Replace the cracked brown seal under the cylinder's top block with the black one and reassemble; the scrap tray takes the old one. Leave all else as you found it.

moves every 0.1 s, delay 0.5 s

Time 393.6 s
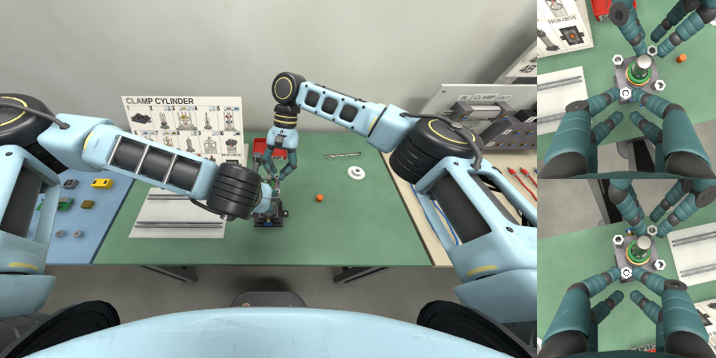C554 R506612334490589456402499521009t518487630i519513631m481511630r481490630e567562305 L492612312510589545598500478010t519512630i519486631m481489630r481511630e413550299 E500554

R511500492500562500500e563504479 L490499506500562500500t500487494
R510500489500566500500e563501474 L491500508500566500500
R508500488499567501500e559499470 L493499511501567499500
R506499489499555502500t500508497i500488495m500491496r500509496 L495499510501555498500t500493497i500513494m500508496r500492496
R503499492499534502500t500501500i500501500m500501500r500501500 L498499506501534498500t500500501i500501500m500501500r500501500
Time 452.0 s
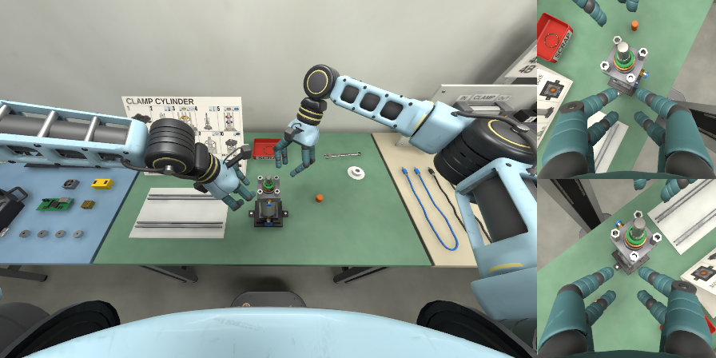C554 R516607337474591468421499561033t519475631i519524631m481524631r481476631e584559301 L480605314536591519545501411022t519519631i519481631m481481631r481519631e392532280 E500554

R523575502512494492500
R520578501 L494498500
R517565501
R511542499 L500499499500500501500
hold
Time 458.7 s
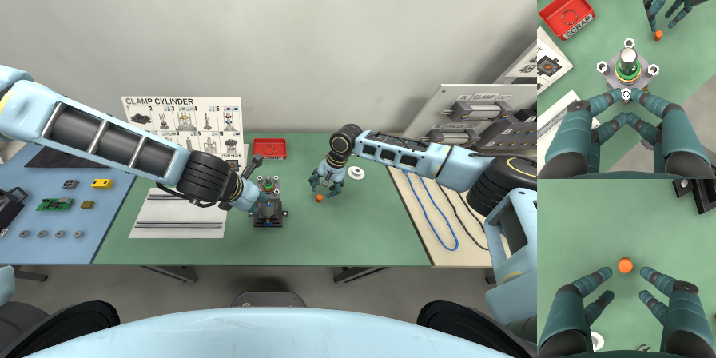C555 R548646342495600493413499549035t519474631i519526631m481526631r481474631e599569291 L489614313529589534576500435006t519511630i519489630m481496628r481505628e409523288 E500554

L498498502500520499500
L499498501501511499500
hold
hold
hold
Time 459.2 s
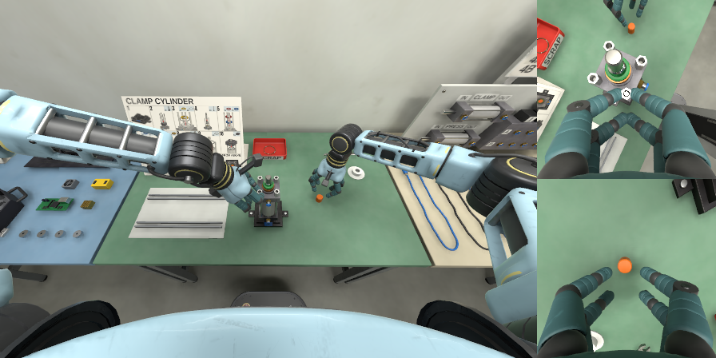C554 R548646342495600493413499549035t519474631i519526631m481526631r481474631e600569291 L488614315541589517539500408006t519511630i519489630m481496628r481505628e399532286 E500554

hold
hold
hold
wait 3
Lt499487494i501522489m500517490r500483491
Lt500501500i500501500m500499500r500499500
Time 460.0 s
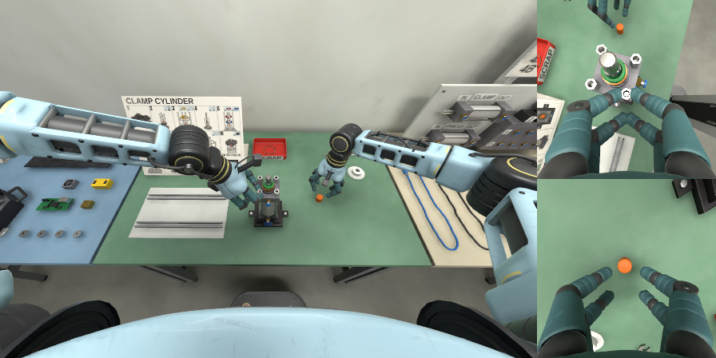C554 R548646342495600493413499549035t519474631i519526631m481526631r481474631e600569291 L488614316544589512526500404006t519511630i519489630m481496628r481505628e398534286 E500554

Lt500502500i500498500m500498500r500502500
L500498498t500503500i500496500m500496500r500504500
Lt500505500i500494500m500492501r500507501
Lt500506501i500494500m500490502r500508502
Lt500504501i500496500m500491502r500508502
Lr500506502
L499499497500496500500t499500500m500496501r500504501
L499497495500487500500r500503501
L497490491500481500500
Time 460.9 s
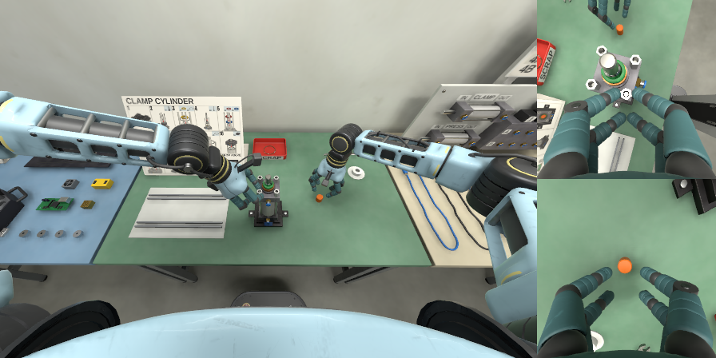C554 R548646342495600493413499549035t519474631i519526631m481526631r481474631e600569291 L488613316544589512526500403015t519515630i519484631m481491629r481510629e397534286 E500554

L495481487500480500500
L481474491499484503500
L459472500496490509500
L440472509493495513500
L430473514490499516500
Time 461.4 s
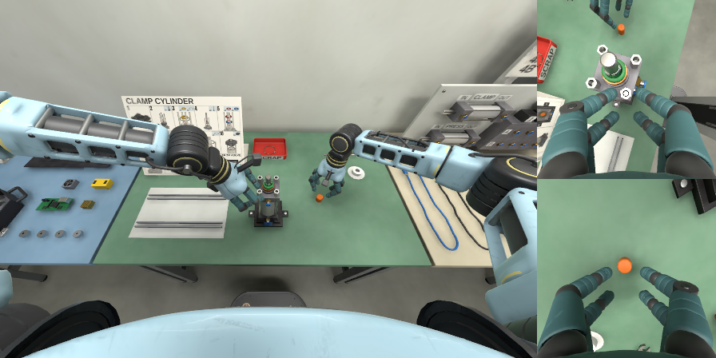C554 R548646342495600493413499549035t519474631i519526631m481526631r481474631e600569291 L488613315544589514531500405023t519519631i519480631m481482631r481518631e397533285 E500554

L427473515489500517500
L426473515489501517500
L439477511491501515500
L462485506
L482493502
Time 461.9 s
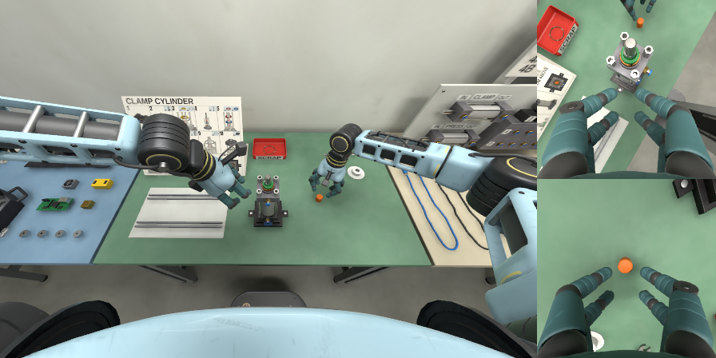C554 R548646342495600493413499549035t519474631i519526631m481526631r481474631e599569291 L477604314533592520550501413023t518519631i519480631m481481631r481519631e390530276 E500554

hold
hold
hold
hold
hold
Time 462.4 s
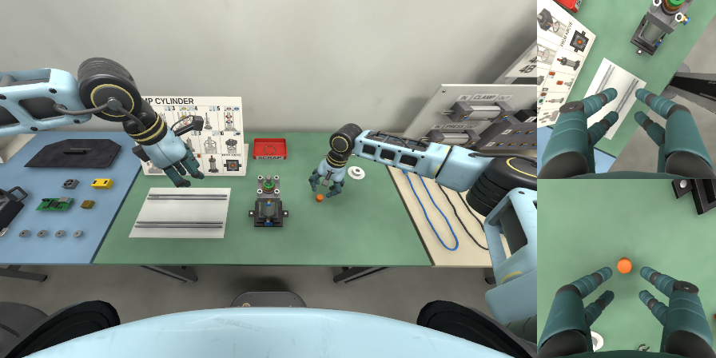C554 R548646342495600493413499549035t519474631i519526631m481526631r481474631e600569291 L450594320515599508549500413023t518519631i519480631m481481631r481519631e383533267 E500554

L501500499
L501501499
hold
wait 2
R501506499
R501513499e495503503
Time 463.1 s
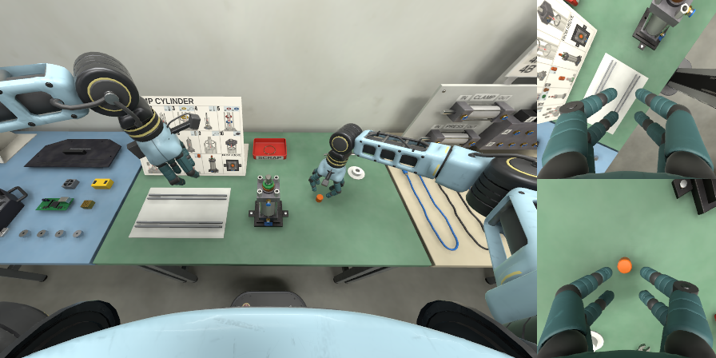C554 R548646342495600493413499549035t519474631i519526631m481526631r481474631e600569291 L448594320512599507549500413023t518519631i519480631m481481631r481519631e383532267 E500554

R502519499
R502520499
R502519499
R501516499
R500510498
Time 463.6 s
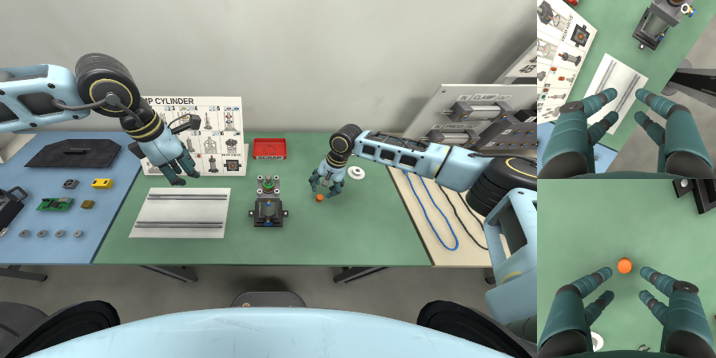C554 R548647342495600493413499549035t519474631i519526631m481526631r481474631e600569291 L449594320512599507549500413023t518519631i519480631m481481631r481519631e383532267 E500554

hold
hold
R500500499t500506500i500494500m500495500r500505500
Rt500512500i500488500m500489500r500511500
Rt500512500i500488500m500489500r500511500
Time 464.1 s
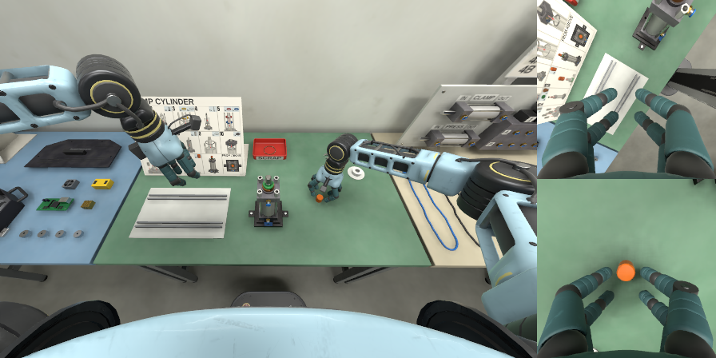C554 R549655342495600492413499549035t519474631i519526631m481526631r481474631e598572292 L449595320512599507549500413023t518519631i519480631m481481631r481519631e383533267 E500554

Rt500504499i500494498m500495499r500505499
Rt500517492i500473486m500476488r500524488
Rt500530482i500456468m500460471r500540471
R500498499t500535476i500451457m500458463r500542463
R500488499m500466469r500534469
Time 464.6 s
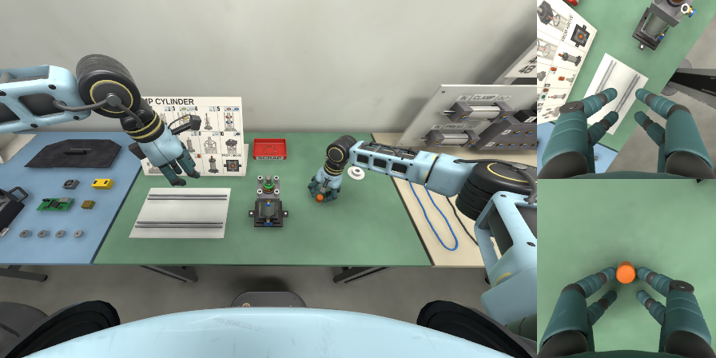C554 R549656342495600493413499549021t519482631i519519631m481519631r481481631e598573292 L449595320512599507549500413023t518519631i519480631m481481631r481519631e383533267 E500554

R501478499t500535477i500450455m500465468r500535468
R501479499
hold
R500495499
hold
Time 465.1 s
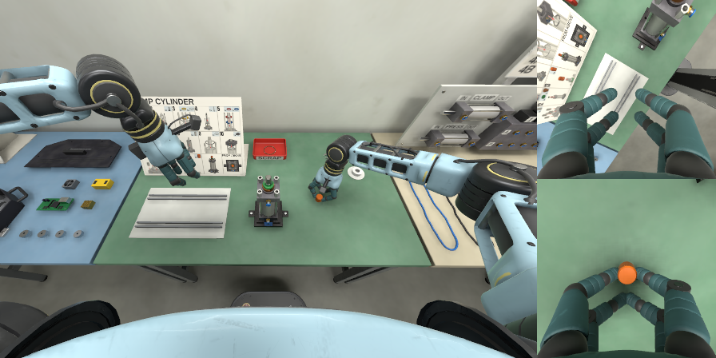C554 R549656342495600493413499549015t519485629i519517631m481504625r481495625e598573292 L449595320512599507549500413023t518519631i519480631m481481631r481519631e383533267 E500554

hold
hold
R495474497500502499500
R490449495500504500500e505479501
R486429494500506500500e506471501
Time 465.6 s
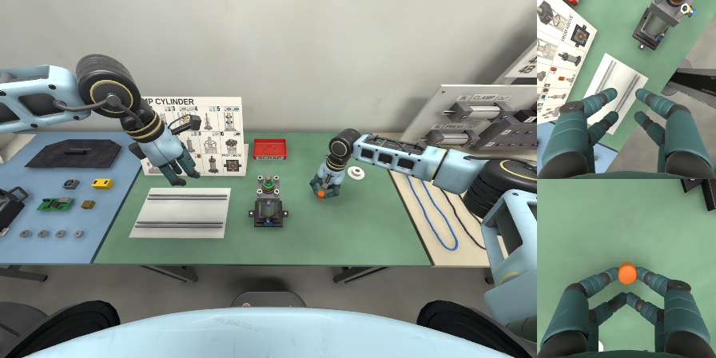C554 R549650342495600493413499549015t519485629i519517631m481504625r481495625e599570291 L449595320512599507549500413023t518519631i519480631m481481631r481519631e383533267 E500554

R485423493500506500500e503471502
R484420493499506500500e500471503
R484420493499506500500e497472504
R481422492499507500500e493471506 Le500503502
R475425490499507500500e487471509
R461437486499506500500e478473514
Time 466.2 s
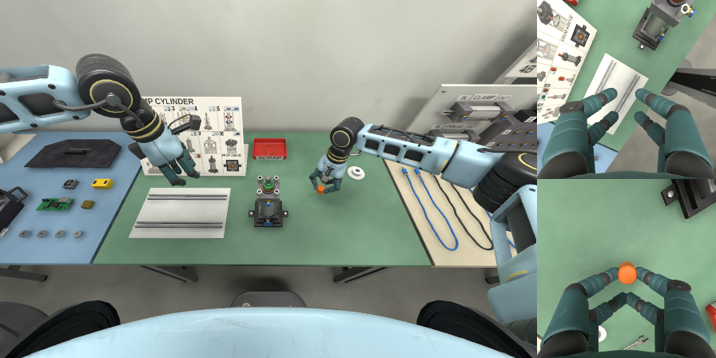C554 R546637341495600493415499552015t519485629i519517631m481504625r481495625e601565291 L449594320512599507549500413023t518519631i519480631m481481631r481519631e383532267 E500554

R447452481499506500500
R435470477500506500500
R429486475500507500500
R429500475500507500500
R436508477500506501500
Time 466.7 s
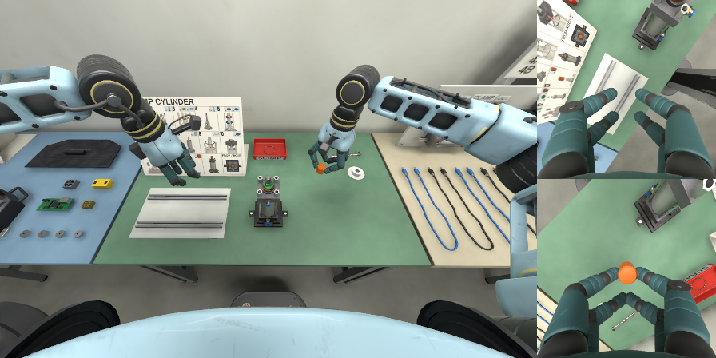C554 R539605339494600494420499560015t519485629i519517631m481504625r481495625e600553292 L449595320512599507549500413023t518519631i519480631m481481631r481519631e383533267 E500554

R456509484500504501500
R477506491
R493502496
Rt500534478i500450453
hold
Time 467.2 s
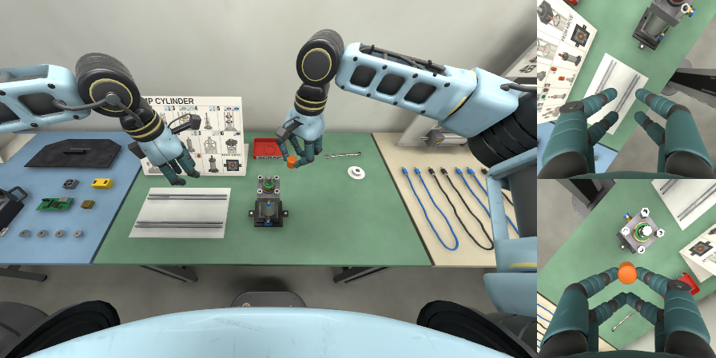C554 R514593330495600494426500567015t519485629i519517631m481504625r481495625e585546300 L449594320512599507549500413023t518519631i519480631m481481631r481519631e383533267 E500554

hold
hold
hold
hold
hold
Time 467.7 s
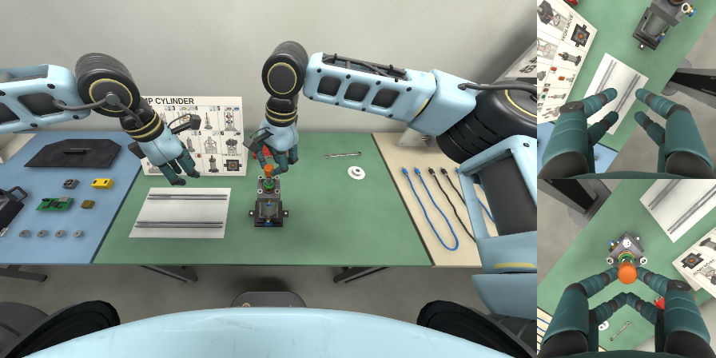C554 R502595326494600494428500569015t519485629i519517631m481504625r481495625e577547303 L449594320512599507549500413023t518519631i519480631m481481631r481519631e383533267 E500554

hold
hold
R502500499
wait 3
R501503497
R501506496e500499500
R500508497
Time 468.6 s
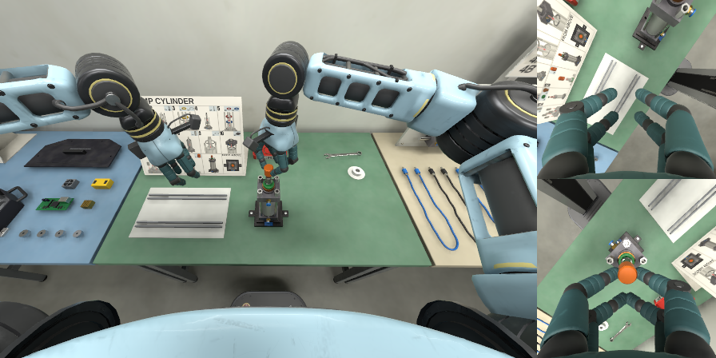C554 R502595326494600494428499569015t519485629i519517631m481504625r481495625e578547303 L449594320512599507549500413023t518519631i519480631m481481631r481519631e383533267 E500554

R501508498
R501509498
R501509499
R501510499
R501511499
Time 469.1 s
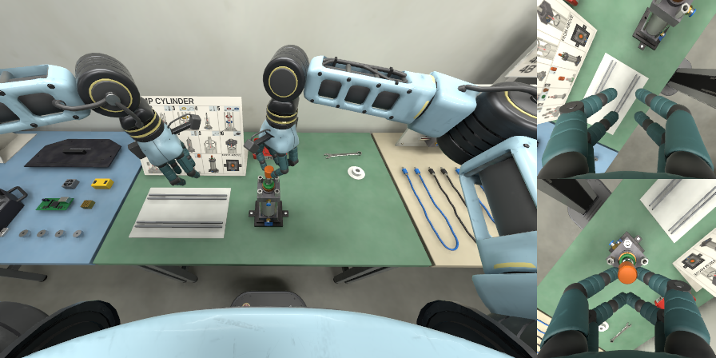C554 R503596326494600494428499569015t519485629i519517631m481504625r481495625e578547303 L449594320512599507549500413023t518519631i519480631m481481631r481519631e383533267 E500554

R501512498
R501512498
R501512498
R501511499
R501510499t499533479i501450452
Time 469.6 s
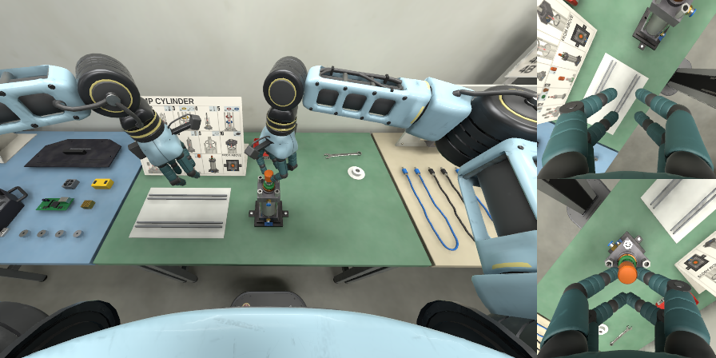C554 R503601326494600494428500569015t519485629i519517631m481504625r481495625e578549303 L449594320512599507549500413023t518519631i519480631m481481631r481519631e383533267 E500554

hold
Rt500535477i500450456
hold
hold
hold
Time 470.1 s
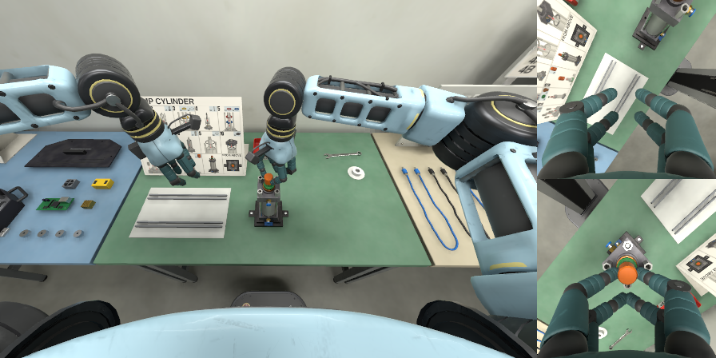C554 R502604326493600494428499570015t519485629i519517631m481504625r481495625e578551304 L449594320513599507549500413023t518519631i519480631m481481631r481519631e383533268 E500554

hold
R502503498
R502499498
R502497498
R501495498
R501495498500500499500
hold
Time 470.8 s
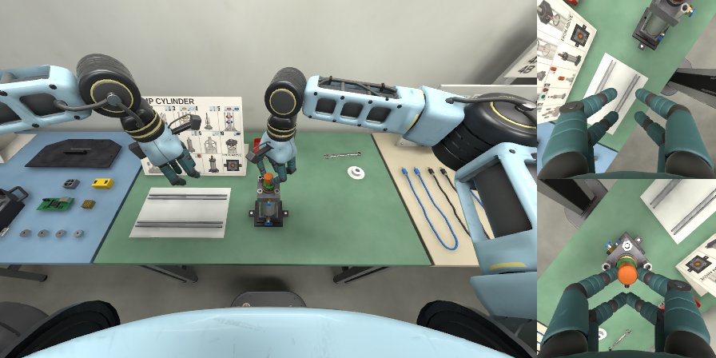C554 R502604327492600494428498570015t519486629i519517631m481504625r481495625e579551304 L449594320512599507549500413023t518519631i519480631m481481631r481519631e383533268 E500554

hold
hold
hold
hold
R501502499
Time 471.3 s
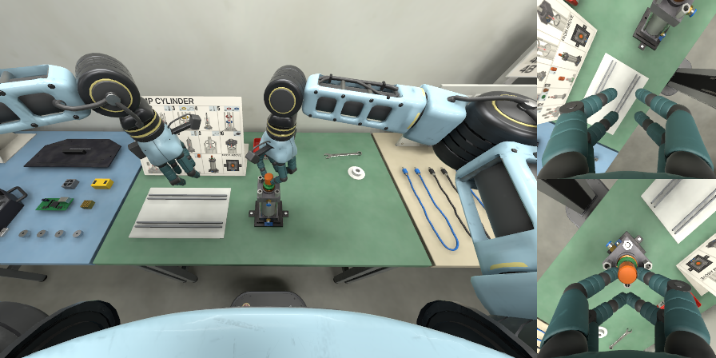C555 R503604326493600494428499570015t519485629i519517631m481504625r481495625e579550303 L449594320513599507549500413023t518519631i519480631m481481631r481519631e383533267 E500554

R501506498
R501508498
R502509498
hold
hold
hold
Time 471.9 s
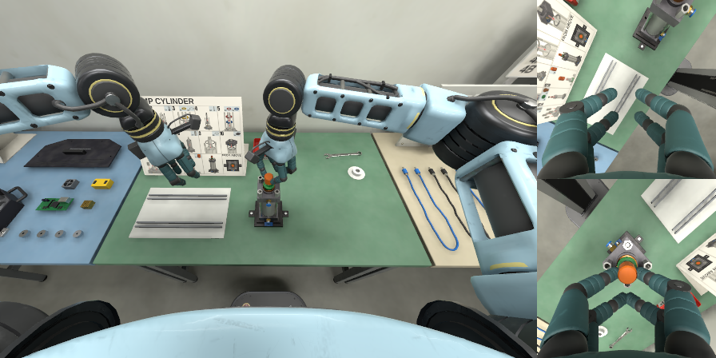C554 R502604326494600494428499570015t519485629i519517631m481504625r481495625e578550303 L449594320513599507549500413023t518519631i519480631m481481631r481519631e383533267 E500554

R502504499
R502502499t499528484i500457470m500471477r500529477
R502501499t500510496i500483493m500489494r500511494
Rt500499500i500501500m500501500r500499500
Rt500497500i500503500m500503500r500497500
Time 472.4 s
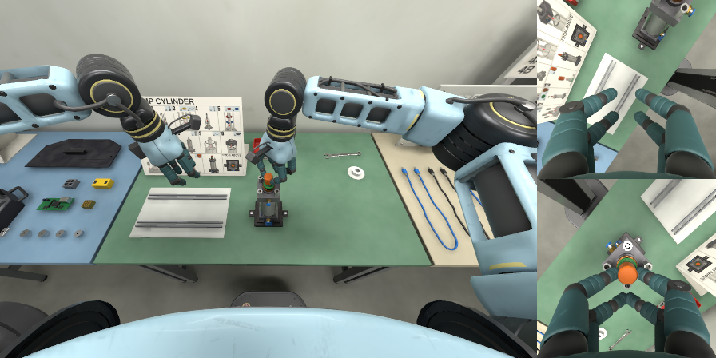C554 R502604326492600494428499570015t519486629i519517631m481504625r481495625e579551304 L449594320512599507549500413023t518519631i519480631m481481631r481519631e383533268 E500554

R501502498t500495500i500504500m500504500r500496500
Rt500491501i500507500m500513503r500487503
Ri500507500m500515504r500486504
Ri500504500m500514504r500487504
Rt500498501i500501500r500491502
Rm500505501
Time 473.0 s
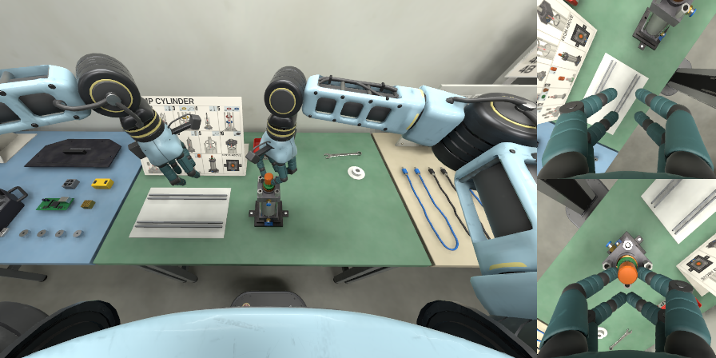C554 R503604326493600494428499570020t519483629i519520631m481507626r481493626e579551303 L449594320513599507549500413023t518519631i519480631m481481631r481519631e383533267 E500554

R501498499r500497501
R501493499
R501485499
R501475499r500499500
R505470498m500501501e501484498
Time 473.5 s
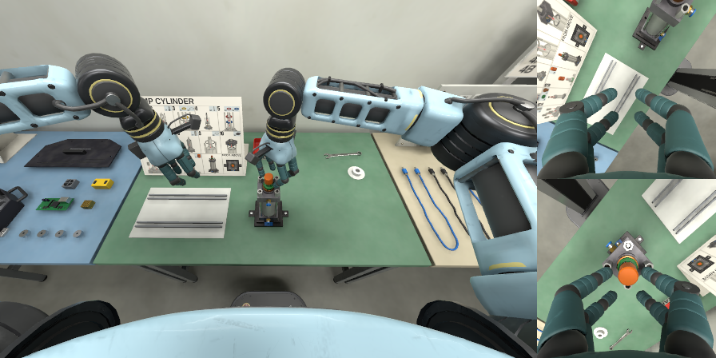C554 R503605326494600494428500570036t519474631i519527631m481523630r481478630e578551303 L449594320512599507549500413023t518519631i519480631m481481631r481519631e383533267 E500554

R523476496
R545485493499500501500
R562494491
R570497490498500502500
R572499490
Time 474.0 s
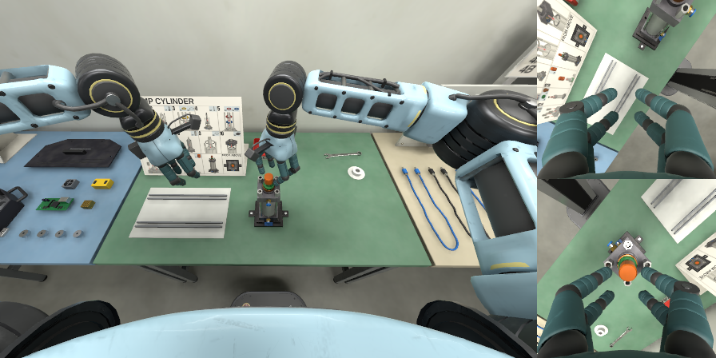C554 R503601326494600494428500570036t519474631i519527631m481525631r481474631e578550303 L449594320512599507549500413023t518519631i519480631m481481631r481519631e383533267 E500554

R571499490497500501500e551505461
R570499490497500501500
R566499490
R548500492
R527500495
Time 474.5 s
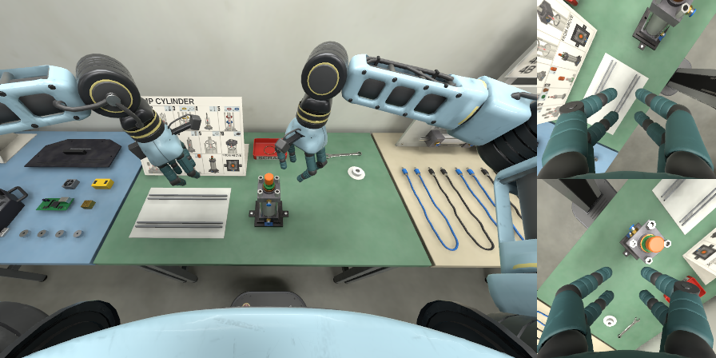C554 R519594324492599494428499570036t519474631i519527631m481526631r481474631e594548296 L449594320513599507549500413023t518519631i519480631m481481631r481519631e383533267 E500554

hold
R502500499
hold
hold
hold
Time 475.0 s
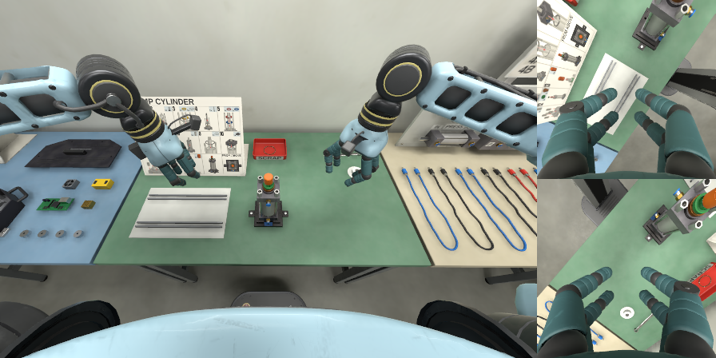C554 R546594321489599491428498570036t519474631i519527631m481526631r481474631e612551280 L449595320513599507549500413023t518519631i519480631m481481631r481519631e383533267 E500554

hold
hold
hold
hold
hold
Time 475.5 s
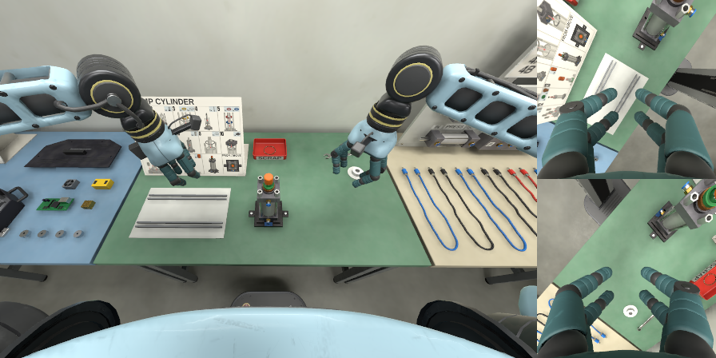C554 R549594320490599491428500570036t519474631i519527631m481526631r481474631e614551278 L449595320512599507549500413023t518519631i519480631m481481631r481519631e383533267 E500554

hold
hold
hold
hold
hold
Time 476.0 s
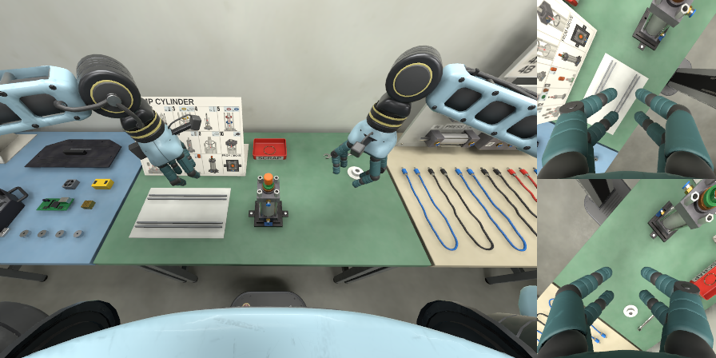C554 R549594320490599491428500570036t519474631i519527631m481526631r481474631e614551278 L449595320512599507549500413023t518519631i519480631m481481631r481519631e383533267 E500554

hold
hold
hold
hold
hold
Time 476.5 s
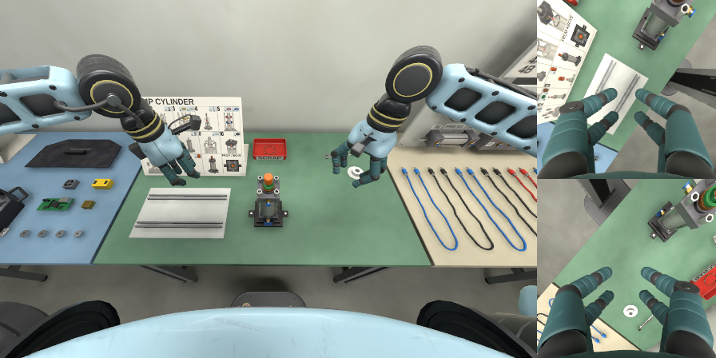C554 R549594320490599491428500570036t519474631i519527631m481526631r481474631e614551278 L449595320512599507549500413023t518519631i519480631m481481631r481519631e383533267 E500554

done
